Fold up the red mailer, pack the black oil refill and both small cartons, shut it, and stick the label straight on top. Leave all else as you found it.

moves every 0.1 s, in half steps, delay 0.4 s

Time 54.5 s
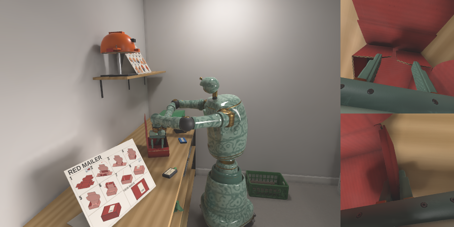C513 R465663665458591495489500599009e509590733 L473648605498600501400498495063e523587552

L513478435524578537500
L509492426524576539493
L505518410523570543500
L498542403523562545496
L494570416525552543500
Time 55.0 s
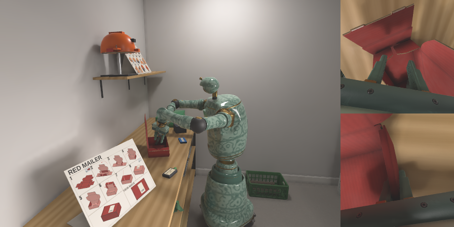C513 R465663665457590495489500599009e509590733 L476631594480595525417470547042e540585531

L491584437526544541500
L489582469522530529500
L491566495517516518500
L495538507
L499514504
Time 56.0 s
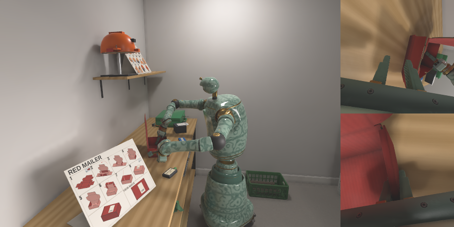C513 R465663665457590495489500599009e509590733 L476651569471563572494424564031e562604518

L500502538508498501511
L499490545510500501500
L496474541510500501514
L495468545510500501500
L492478556510500501506e487496506
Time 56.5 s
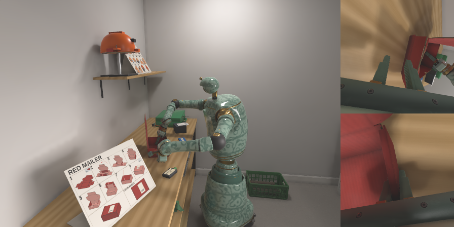C513 R465663665457590495489500599009e509590733 L476651570471562573493423563031e562604518

L490506580e470508517
L488528597
L489528589
L492516566
L495508545498500500500
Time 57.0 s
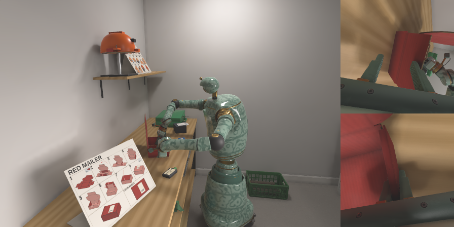C513 R465663665457590495489500599009e509590733 L475646583470555578494418556056e560605519

L497508535494500499503
L496502531482500499500
L497496535467502495500
L497492549444502492500
L495496551428500490494
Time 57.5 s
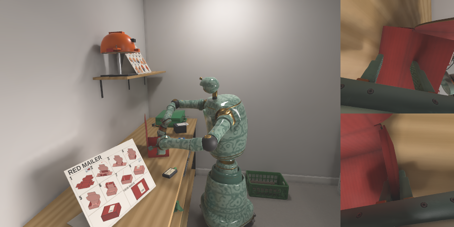C513 R465663665457590495489500599009e509590733 L473650602470555578494417556056e552608524

L495504533424498493500
L496516515428498492492
L497528508436500493500
L499534508447500494493
L501542504461500494500
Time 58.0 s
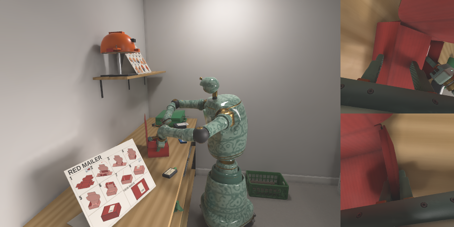C513 R465663665458590495490500599010e509590733 L472649611474580554491442581054e539595532

L500556502473500496491e471500553
L500562498488500498500
L502560498498500498490
L501550492504500497490
L501534494504500497491
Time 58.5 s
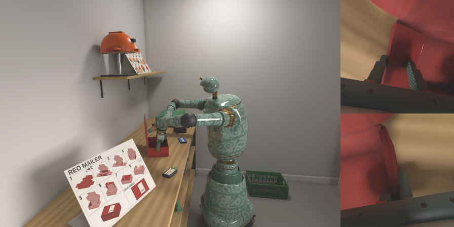C513 R465663665457590496490500600010e509590733 L472654610478597503489494599041e524581552

L502522490502500500490
L504522489500500500490
L505522491498500498490
L503524493496500501490
L499528494494500511490
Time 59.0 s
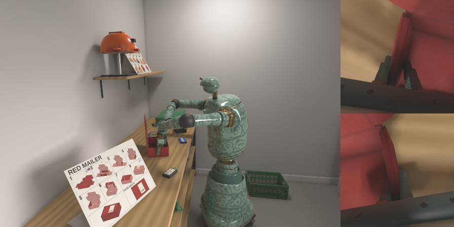C513 R465663666457590496490500600010e509590733 L472662609478598498489500599026e523584554

L495534493491500522490
L491536495492500525491
L488532498496500525492
L486526500497500521500
L486526500497500519500
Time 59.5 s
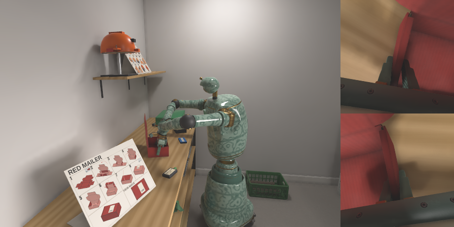C513 R465663666457590496490500600010e509590733 L472662608474596499489498599018e524584552

L486526500498500516500
hold
L486528500498500512503
R493518497 L486526500498500514497
L488520500498500514496
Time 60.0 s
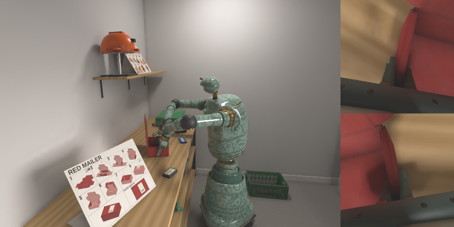C513 R465663666456590496490500600010e509590733 L472664607459591495488500599011e524585551

L488516502
L488516502498500512497
hold
L488516502498500512506
hold
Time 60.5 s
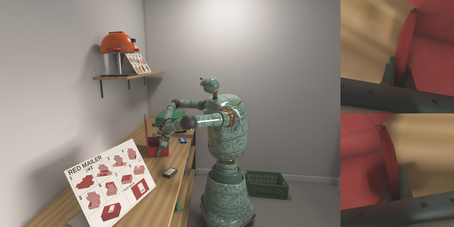C513 R465663666457590496490500600010e509590733 L471664607458591496489499599011e524585550

hold
hold
R493518497499498508512 L488516502498500512512
hold
hold
hold
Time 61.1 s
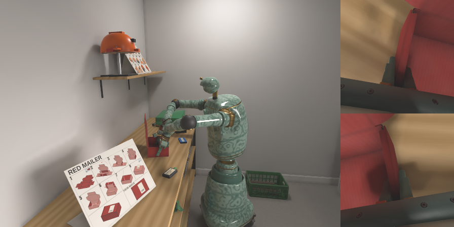C513 R465663666456590496490500600010e509590733 L471664607458591495488500599010e524585550

R498490502499502506505 L497492496497498505504
R507438505500502500500 L507440495498500500500e511452492
R524388513499502496509 L525392492501494496514e524424482
R550370521497502490500 L554372494505484491500e533422475
R567382532494500487506 L558400479504464489516
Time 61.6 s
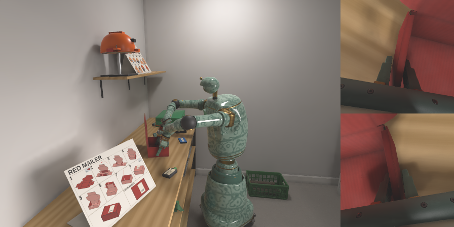C513 R465663665457590495489500599027e509590733 L471663607456590497490499599026e525585550

R571398544494500485500 L541448451503440492500
R581410557493500483507 L526484417501430494509
R593422567495502482500 L517502382499438494500
R602444576495502481508 L518508364499450496507
R607470581493500479500 L526514359499456496500
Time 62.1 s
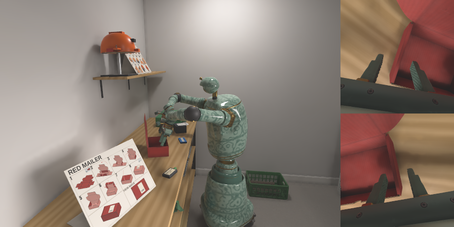C513 R475636671463593492490504599042e514576742 L480639604463593493473497596056e530570545

R598494575493500481503 L538516361497460496507e573512431
R577510559496500484500 L549518367497462496500e579516434
R552512537498500488500 L552532373498466498505e580526440
R525508517 L548556384500470498500e568536454
L532570412500478498500e546540469
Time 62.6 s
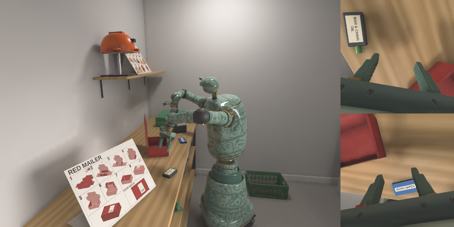C513 R499621689478597487492512599060e531570763 L486640573474594477431498572079e542571532

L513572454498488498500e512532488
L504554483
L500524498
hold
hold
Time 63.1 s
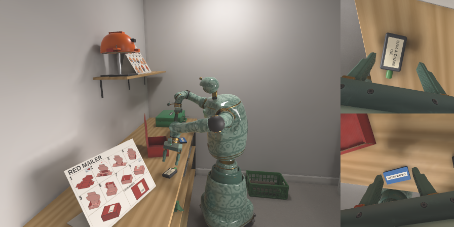C513 R508623696484598485493514599060e540574772 L497653545482594472415499552084e560578518

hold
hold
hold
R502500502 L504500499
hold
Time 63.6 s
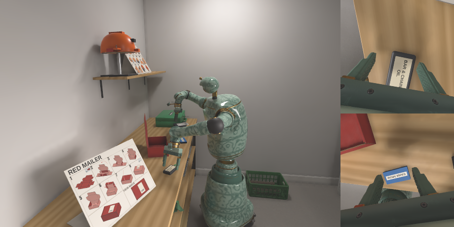C513 R508623696484598485493514599060e540574772 L497658545482594470414500552084e559581518

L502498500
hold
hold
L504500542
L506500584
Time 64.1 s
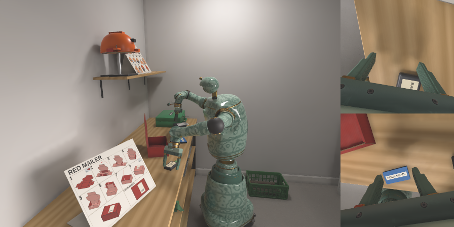C513 R508623696484598485493514599060e541574772 L497658545482594470414500552084e560581518

L508500606
L507502600502498500496
L504522568
L501540534502500500494e467514523
L499542510
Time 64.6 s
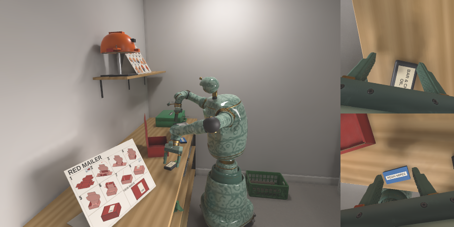C513 R508623696484598485493514599060e541574772 L498657558482594470414500552084e551580523

R502498500 L498530500
L500516498
hold
hold
L502498500500500500471
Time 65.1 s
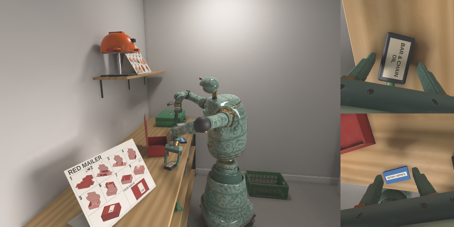C513 R508623696484598485493514599060e540574772 L498664568482594471414500551084e543582528

hold
hold
hold
L500494500
L502470502500500500490
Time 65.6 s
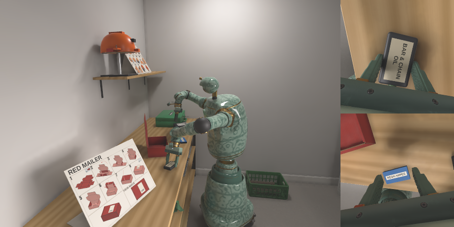C513 R508623696484598485493514599060e541574772 L498666568482594471414500551057e543583528

L505444505
L505442505
L503456506
L500476502
hold
L502498500
